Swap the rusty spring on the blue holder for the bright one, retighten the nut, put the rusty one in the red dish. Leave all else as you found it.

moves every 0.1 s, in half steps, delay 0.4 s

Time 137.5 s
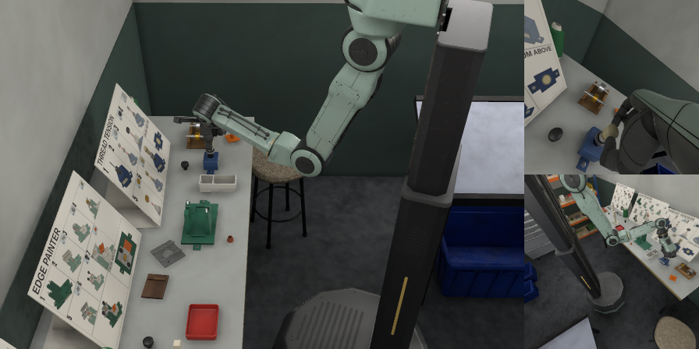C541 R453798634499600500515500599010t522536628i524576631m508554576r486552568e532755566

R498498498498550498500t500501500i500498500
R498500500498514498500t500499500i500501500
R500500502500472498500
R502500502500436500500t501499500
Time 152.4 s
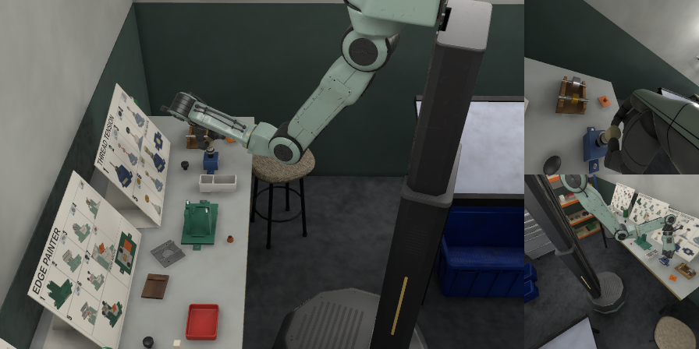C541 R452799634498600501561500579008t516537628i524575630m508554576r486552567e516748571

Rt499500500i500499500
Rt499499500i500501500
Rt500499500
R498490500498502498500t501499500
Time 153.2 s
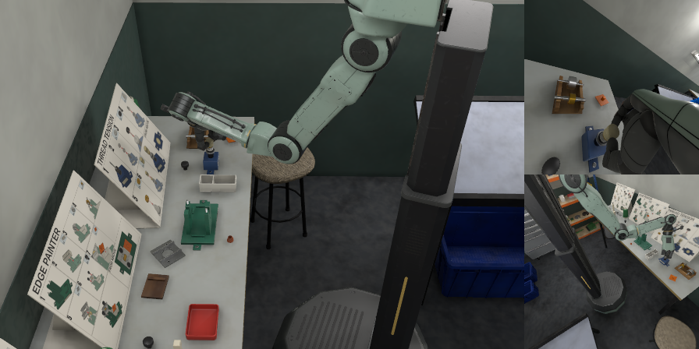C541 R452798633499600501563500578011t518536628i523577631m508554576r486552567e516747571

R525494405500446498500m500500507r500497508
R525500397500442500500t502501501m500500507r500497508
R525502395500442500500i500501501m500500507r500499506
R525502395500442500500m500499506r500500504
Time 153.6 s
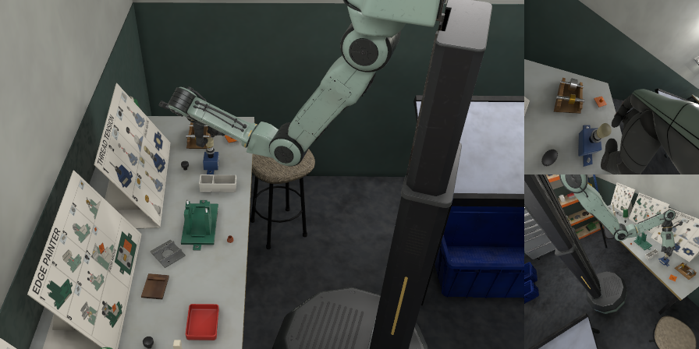C541 R453791628500600500555500583014t519533628i523578630m508554576r486552567e518749568

R525502395498442500500t501500500m500499505r500500503
R525502395498452500500
R525504395498466500500
R525506397498480498500
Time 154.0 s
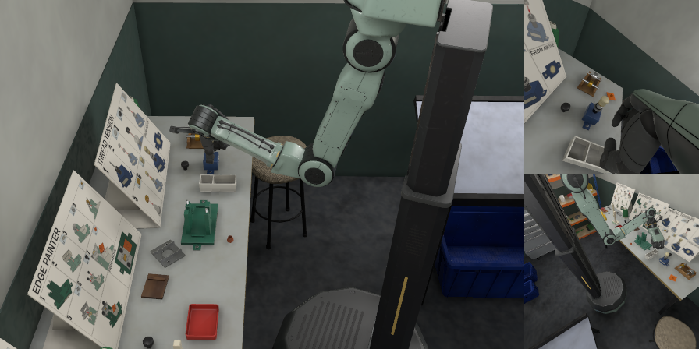C541 R458790606500600501516499599014t521533628i524579630m508553585r487548576e538757557

R523510398
R523518398
R523524398
R523540406
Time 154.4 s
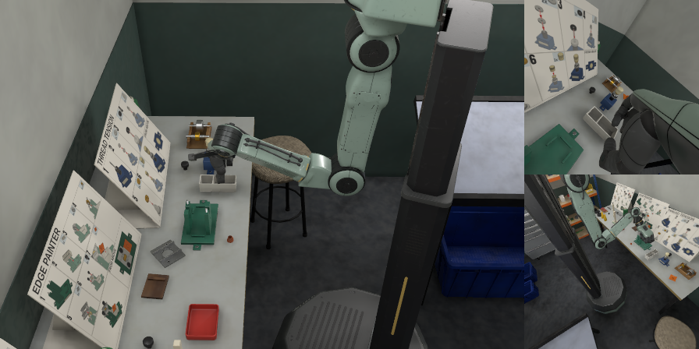C541 R464791583500600501480499598014t522533629i523580631m508552590r487548579e556760552

R519558420
R514564441
R508560469
R504544487
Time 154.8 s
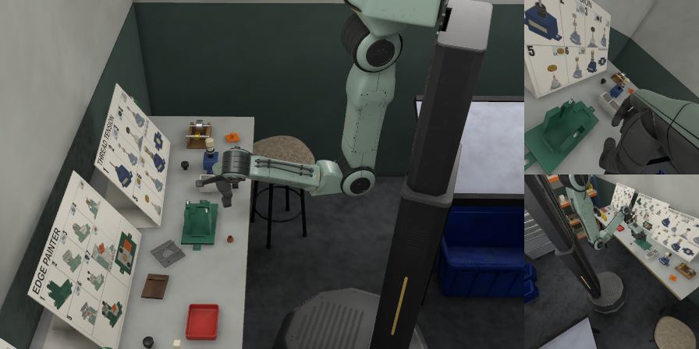C541 R469794560500600501477499597014t522533629i524580631m508552590r487548579e561760552

R503520495
hold
hold
hold
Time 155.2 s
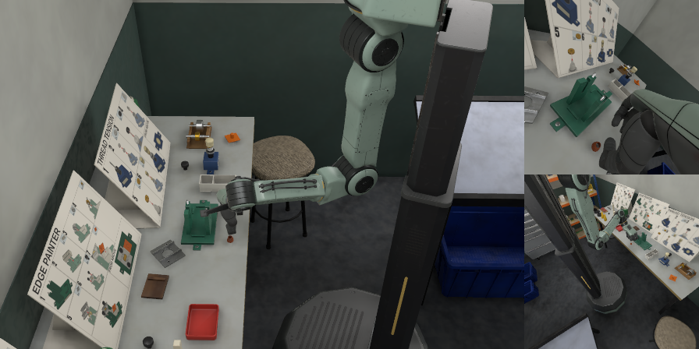C541 R472807547500600501477499597014t522533629i524580631m508552590r487548579e561760552

hold
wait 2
R500516502
R502534502
R502542502
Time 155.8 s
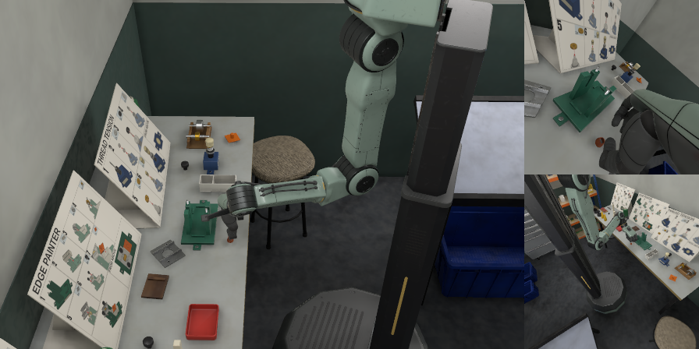C541 R472809546500600500477500597014t522533629i524580631m508552590r487548579e562760552

R502542500500498502500
R500536500
R500528502t500502500i500498500
R500514502t500505500i500495500
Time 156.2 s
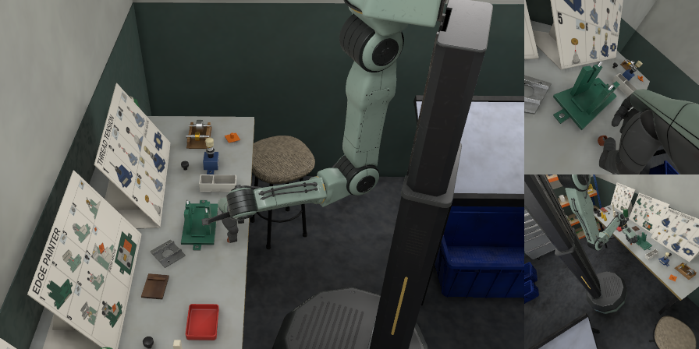C541 R473814547501600500477500597014t522533629i524580631m508552590r487548579e562760552

R500504500500498500500i500495500
Ri500495500
R502500500500500500500i501495500
Rt500501500i501495500
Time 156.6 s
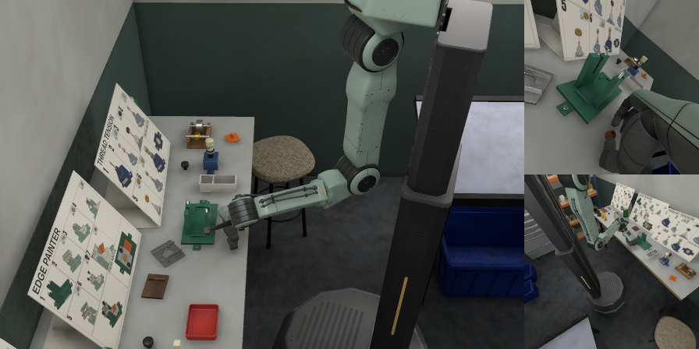C541 R473822547500600500476500597012t522534628i523579631m508552590r487548579e563760553

R500500500t500502500i501495500
Rt500498500i500499500
Rt500500499i500498498m500500499r500500499
Rt500501499i500498498m500500496r500500497
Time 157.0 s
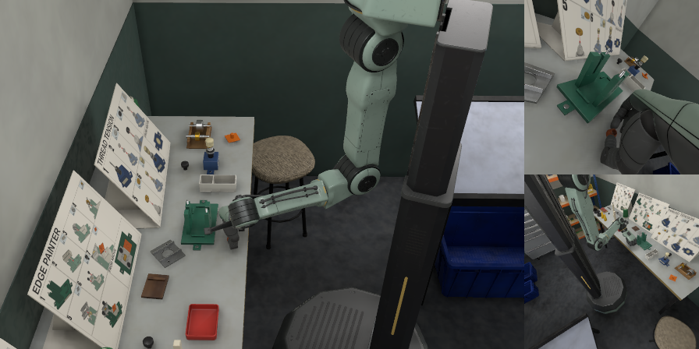C541 R473822547500600500476500597005t522538629i524572631m508552590r487548579e563760553

Rt500504499i500497499r500500496
Rt501503499m500500496
Rm500500496r500500497
Rt501503499m500500496r500501497
Rm500500497r500501497
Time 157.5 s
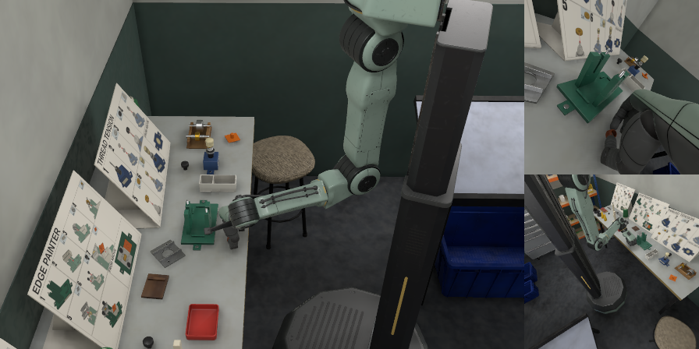C541 R473822547500600500476500597005t522538628i524570630m508552588r487548578e563760553

Rt500503499m500501497
Rr500501498
R500486498500498500500
R499460494500494500500
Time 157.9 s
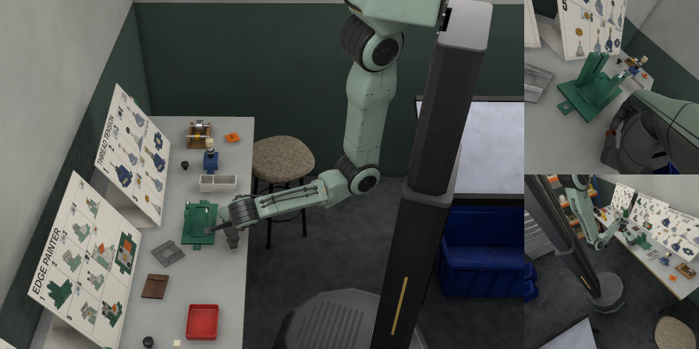C541 R473822547500600500476500597004t523538629i524570631m508552583r487549574e563760553

R494444475500488500500t500504499i501496499
R489444441500484500500
R481458414500482500500
R478476402500482498500
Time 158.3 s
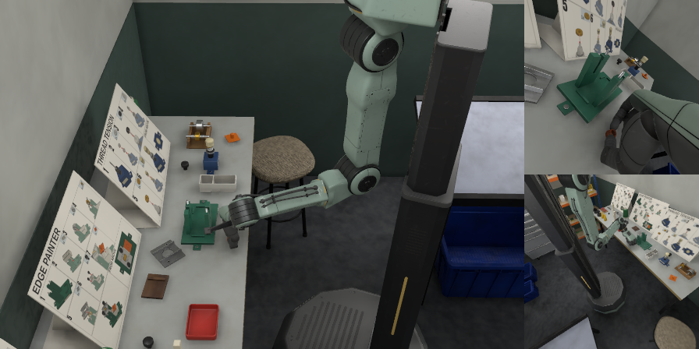C541 R473820547500600500475500597005t523538629i524570631m508553580r487550571e563760553

R479490398500480498500
R479496396498480500500
R479498396498482500500
R479500396498482498500
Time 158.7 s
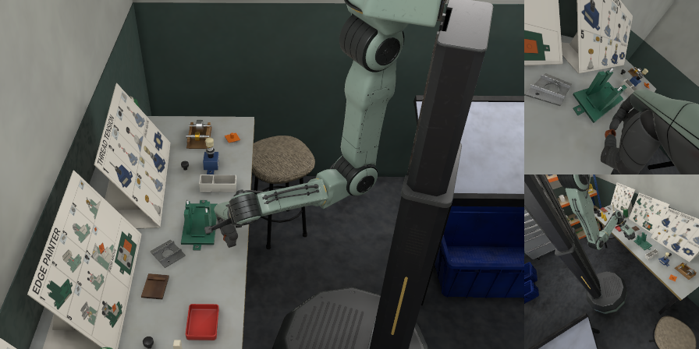C541 R471809535499600500464499593004t523539629i524570632m508553580r487550571e560760551

R477500396498480498500
R477500396498480500500
R479500396498482500500
R479500400498482500500
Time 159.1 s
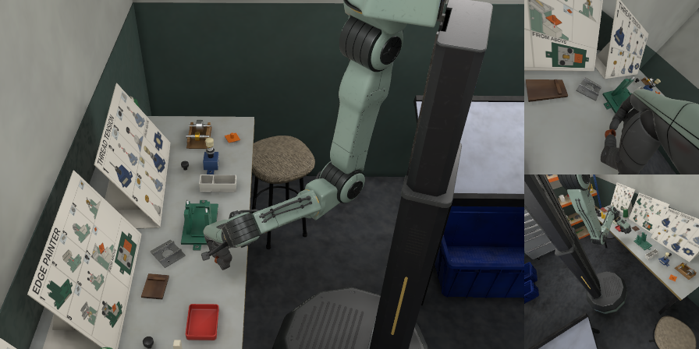C541 R466808512499600501451499587004t523539629i525570632m508553580r487550571e550759543

R481498412498484500500
R486498431498488500500
R492500457496492501500
R497500482
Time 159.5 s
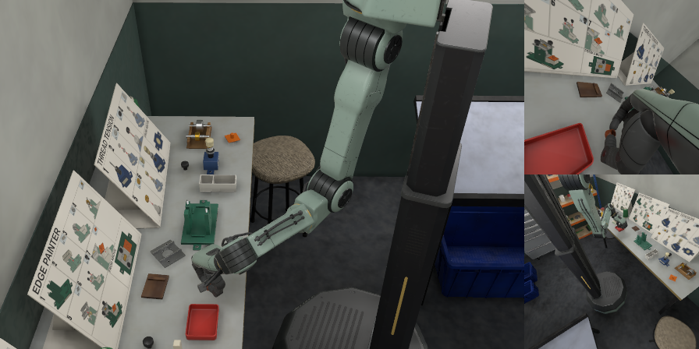C541 R461808489500600501439499579004t523539629i525570632m508553580r487550571e541756530

R500498498498498500500
hold
hold
hold
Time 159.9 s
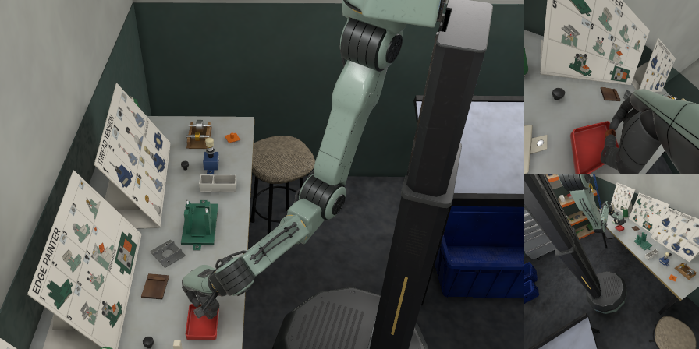C541 R458808473500600501432499573004t523539629i525570632m508553580r487550571e536752521

Ri501496497
R500500500
hold
hold
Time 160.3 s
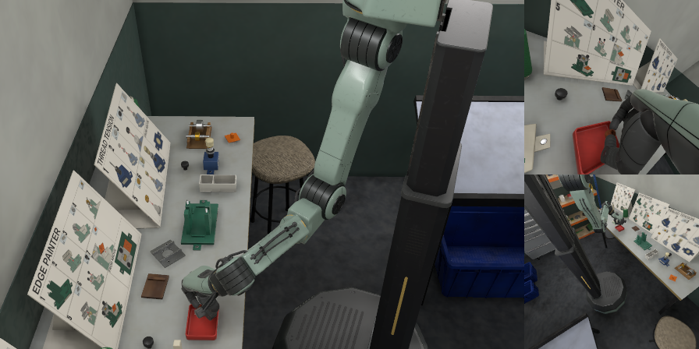C541 R458808473500600500431500573004t523539629i525570632m508553580r487550571e536752521

R500516500500506500500
R500532502500512498500
R500540502500514498500
R500540500500514500500
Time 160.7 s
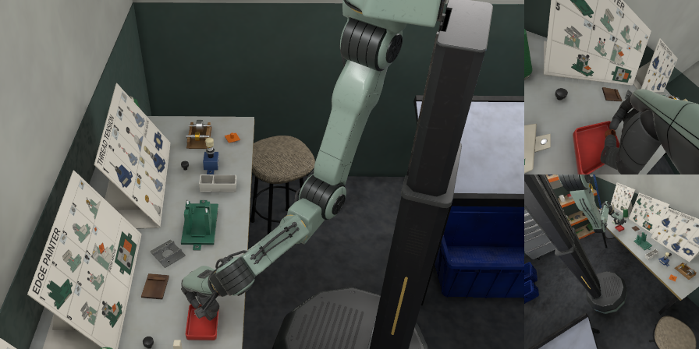C541 R458808473499600500431500573004t523539629i525570631m508553580r487550571e536752521

R500534500500512500500
R500524500500510500500
R500512502
Rt500502499i500497498
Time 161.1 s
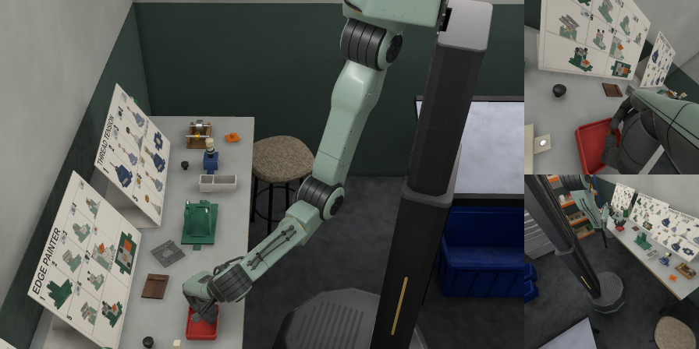C541 R458814473500600500437500577004t523539629i525570631m508553580r487550571e534751519

Rt500501500i500499500
R500500500t500499500i500501500
hold
Rt500498500i500502500
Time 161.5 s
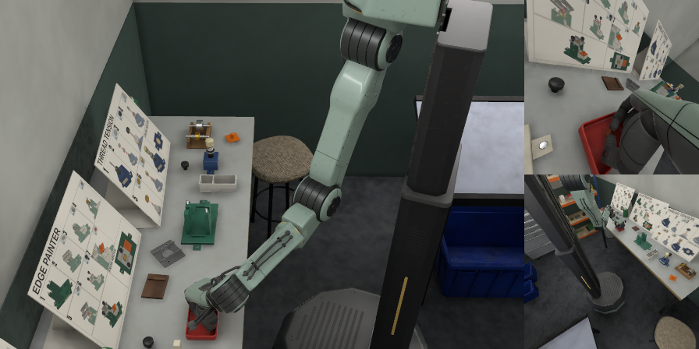C541 R458819473500600500442500582004t523539629i525570631m508553580r487550571e532750517

Rt500496500i499506500m500499504r500499504
Rt500497500m500499506r500499506
Rt500499500m500500507r500499506
Rt500501500m500500505r500499505
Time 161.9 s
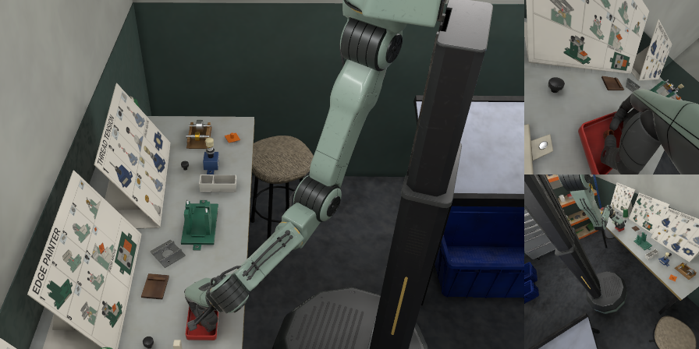C541 R458819473500600500442500582005t522538629i525570631m508553580r487550571e532750517

R500494500m500500504
R500470500500490500500
R500442500500478500500t500499500i500502500
R502422502500470500500t500495500i499505499
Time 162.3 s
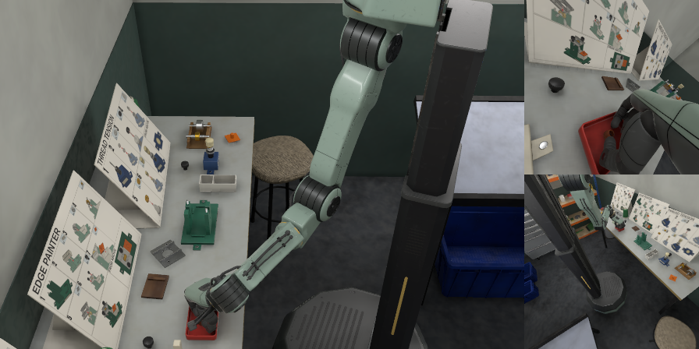C541 R458819473500600500442500582010t522535629i524576631m508552586r487549576e532750517

R505408505500464500500t500491501i499508499
R509406507500462500500t500489501i499510499
R512408510502464500500t499489503i498511503
R520410515502464500500t498491505i498509506
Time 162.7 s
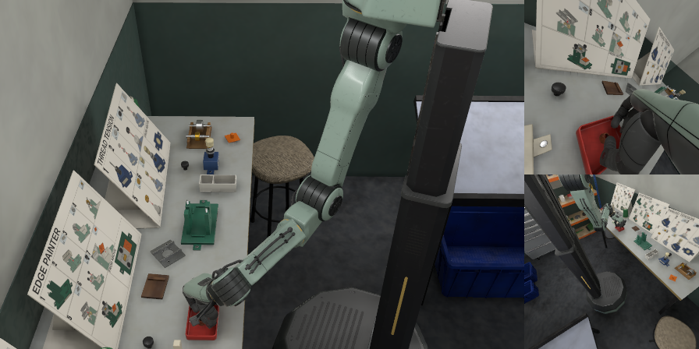C541 R458813473500600500436500577010t522536629i524577631m508552589r487548579e535751520

R529418522500464500500
R537444529500470500500t498498503
R537470529500478500500
R523490517502488498500
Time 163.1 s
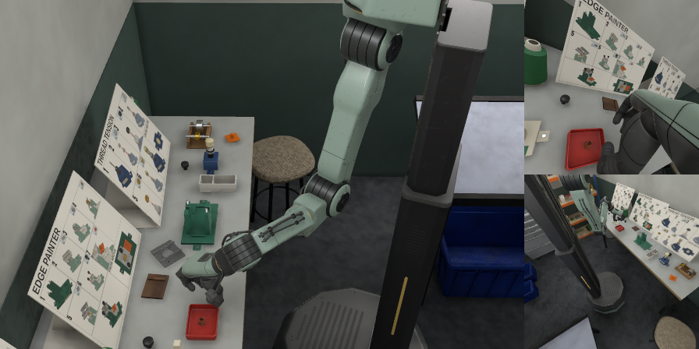C541 R460792475500600500417500556027t522524630i522588631m508552589r487548579e540754526

R507498505502496498500t501500500
hold
R500502498500500500500
R500500500
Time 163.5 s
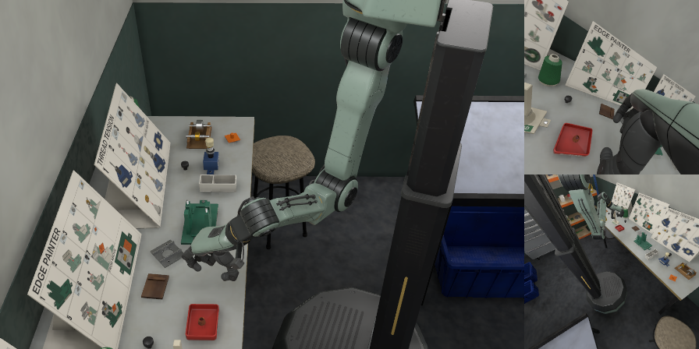C541 R467779480500600500407500536035t520519635i521593636m508552589r487548579e546757534

hold
hold
hold
hold
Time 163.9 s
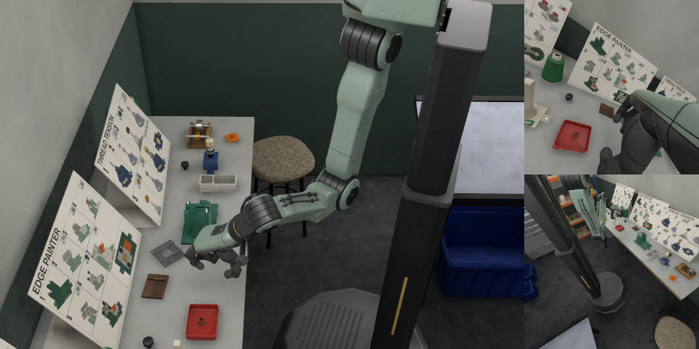C541 R468779481500600500406500534035t521519635i521593636m508552589r487548579e547758535

hold
hold
hold
hold
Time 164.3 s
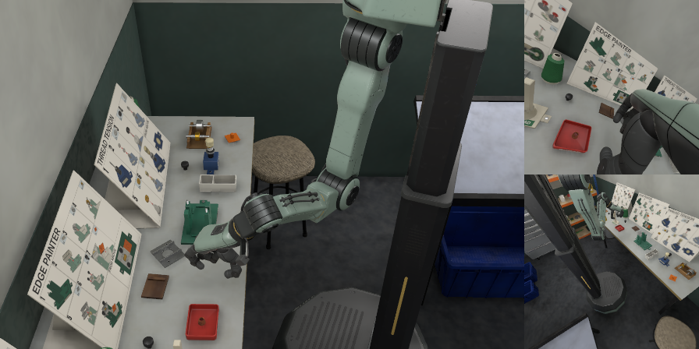C541 R468779481500600500406500534035t521519635i521593636m508552589r487548579e547758535

hold
hold
hold
hold
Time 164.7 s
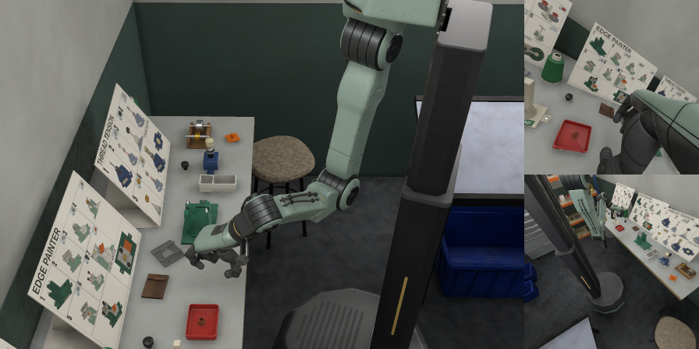C541 R468779481500600500406500534035t521519635i521593636m508552589r487548579e547758535

hold
hold
hold
hold
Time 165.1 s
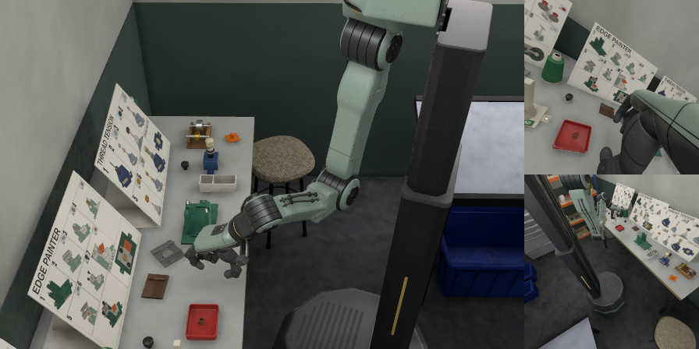C541 R468779481500600500406500534035t521519635i521593636m508552589r487548579e547758535

done
